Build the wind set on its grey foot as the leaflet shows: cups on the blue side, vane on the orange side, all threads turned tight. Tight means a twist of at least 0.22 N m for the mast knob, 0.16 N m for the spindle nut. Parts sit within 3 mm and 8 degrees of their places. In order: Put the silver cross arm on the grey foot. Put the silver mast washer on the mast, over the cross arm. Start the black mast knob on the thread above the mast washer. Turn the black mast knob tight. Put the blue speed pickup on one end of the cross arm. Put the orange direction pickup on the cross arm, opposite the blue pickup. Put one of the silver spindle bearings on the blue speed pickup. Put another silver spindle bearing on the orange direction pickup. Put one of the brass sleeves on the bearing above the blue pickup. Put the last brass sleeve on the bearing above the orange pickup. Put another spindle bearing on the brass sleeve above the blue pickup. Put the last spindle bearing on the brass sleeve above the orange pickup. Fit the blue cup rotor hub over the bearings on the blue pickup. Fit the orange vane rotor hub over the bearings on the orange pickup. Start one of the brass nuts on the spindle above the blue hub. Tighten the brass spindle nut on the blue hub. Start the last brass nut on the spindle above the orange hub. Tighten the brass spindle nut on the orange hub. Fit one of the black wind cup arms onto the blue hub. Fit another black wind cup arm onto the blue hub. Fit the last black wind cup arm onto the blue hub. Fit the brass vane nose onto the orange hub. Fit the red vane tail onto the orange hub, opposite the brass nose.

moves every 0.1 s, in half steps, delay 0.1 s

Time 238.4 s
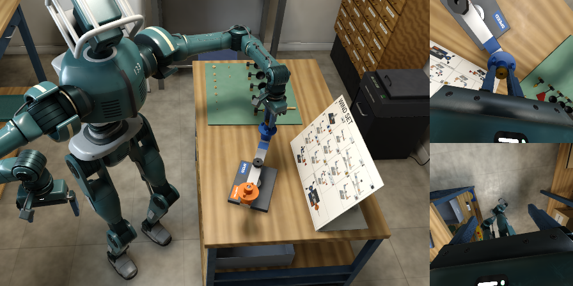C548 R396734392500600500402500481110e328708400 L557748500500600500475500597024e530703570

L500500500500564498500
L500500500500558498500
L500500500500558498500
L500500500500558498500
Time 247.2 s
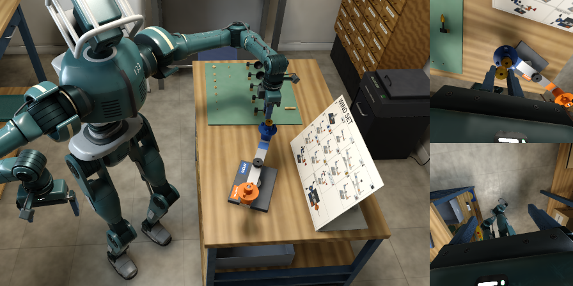C548 R396734392500600500402500481110e328708400 L553739497500600500515500401025e531700567

L474502397498460500500e525498416
L474502399498460500500e519494413
L474502397498462500500e515494409
L474502397498462500500
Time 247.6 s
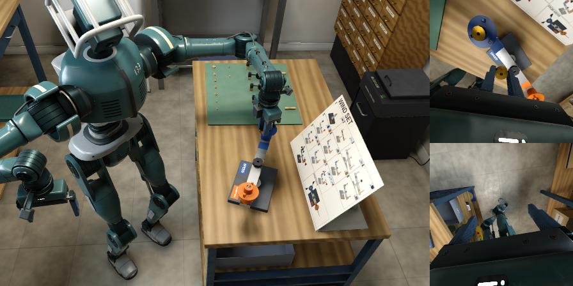C548 R396734392500600500402500481110e328708400 L547739475500600500542500409025e535699548

L474502397500460500500
L474502399500460502500
L472502399498462502500
L474502399498462500500
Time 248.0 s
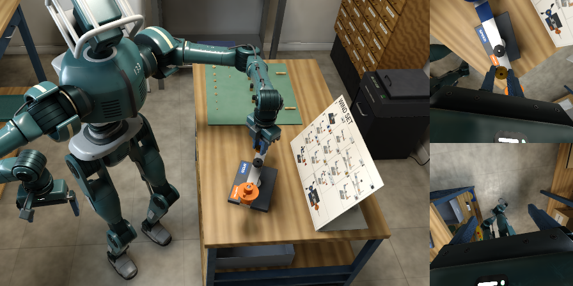C548 R396734392500600500402500481110e328708400 L542740454499600500566501425025e534699527

L474502397498462500500
L476504401500464500500
L480508422500476500500
L487512446498490498500e479496452
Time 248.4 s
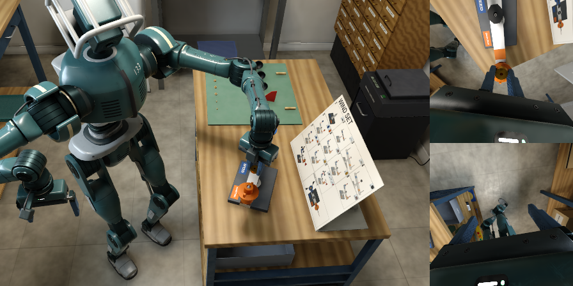C548 R396734391500600500402500481110e328708400 L537741434499600501582501443025e528699507

L495508473e488496477
Le499498494
L500500500
hold
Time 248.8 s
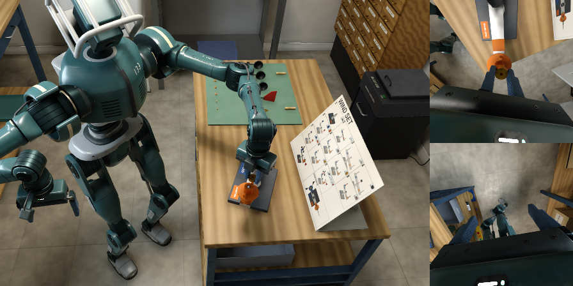C548 R396734392500600500402500481110e327708400 L536742431500600500582500443025e527698505

L500502500
L496504496
L491508491
L489510489
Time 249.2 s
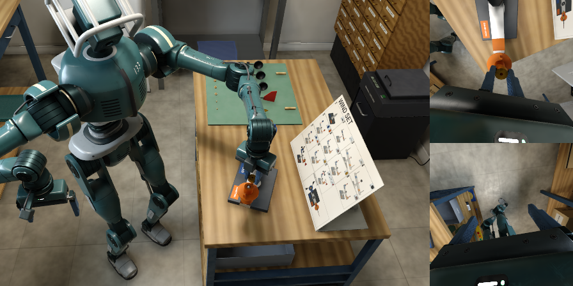C548 R396734392500600500402500481110e327708401 L535743430500600500582500443025e526699504

L489510489
L493510493
L498512498
L500512500
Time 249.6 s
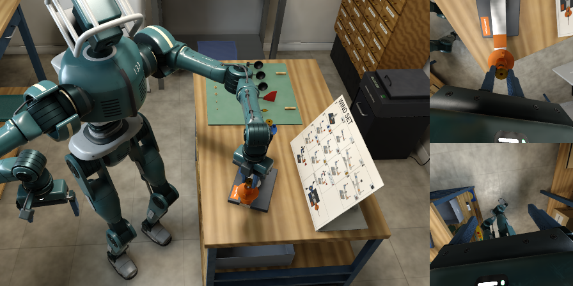C548 R396734392500600500402500481110e327708401 L533745428500600500582500443025e526700503

L500512502
L500510500
L500510500
hold
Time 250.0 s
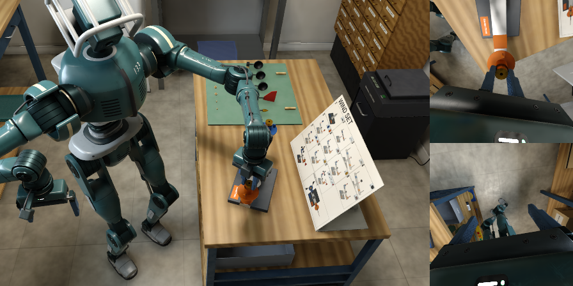C548 R396734392500600500402500481110e327708401 L533747429500600500582500443025e526701503

hold
L500502500500544500500
L500502500500590500500
L500502500500610498500e502492500
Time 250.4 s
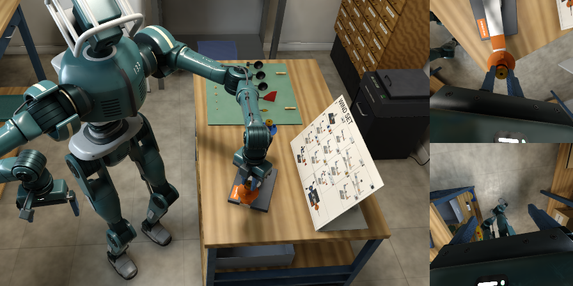C548 R396734392500600500402500481110e327708401 L533748429500600500561500421024e526701503

L500502500500612498500
L500502500500612498500
L500502500500612498500
L500502500500612498500
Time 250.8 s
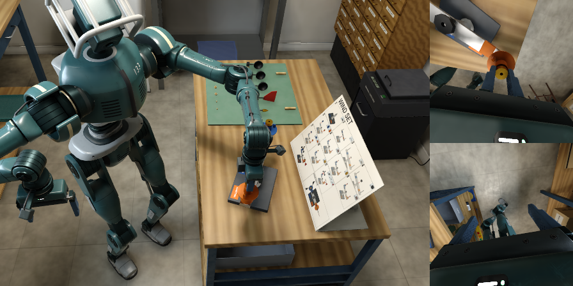C548 R396734392500600500402500481110e328708400 L533748429500600500486500401024e526701503

Re500498500 L500502500500612498500e500494500
L500502500500612498500
L500502498500612498500
L500502498500612498500
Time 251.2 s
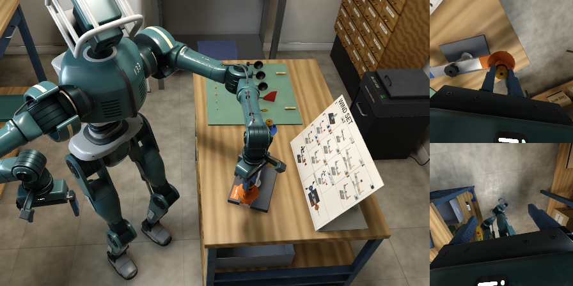C548 R396734392500600500402500481110e328708400 L533748429499600500419499442024e526700503

L500502498500612496500e502494498
L500502498500612496500
L500502498500614498500
L500502498500614498500
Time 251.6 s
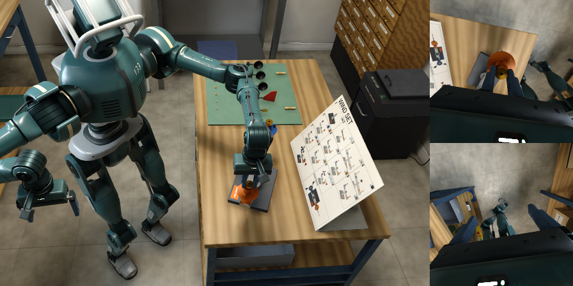C548 R396734392500600500402500481110e328708400 L534748429499600500402499519024e526700503

L500500498500612498500e502496500
L500500498500612498500
L500500498498612498500
L500500498498612498500
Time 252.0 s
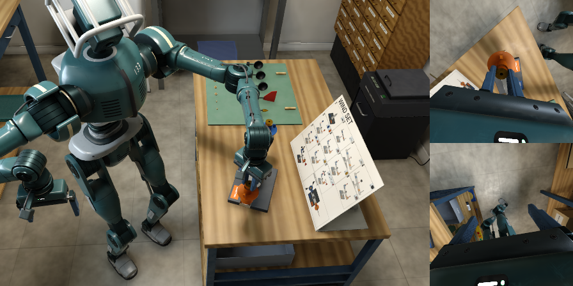C548 R396734392500600500402500481110e327708400 L534748429499600501446499584024e526699503

Re500498500 L500500498498612496500e502494502
L500500498498612498500
L500500498498612498500
L500500500498612498500
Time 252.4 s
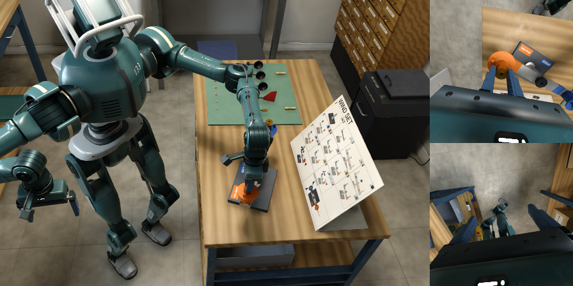C548 R396734392500600500402500481110e327708400 L534748429500600501523499597024e526699503

L500500500500612498500e500496502
L500500500500612498500
L500500500500606498500
L500500500500568498500
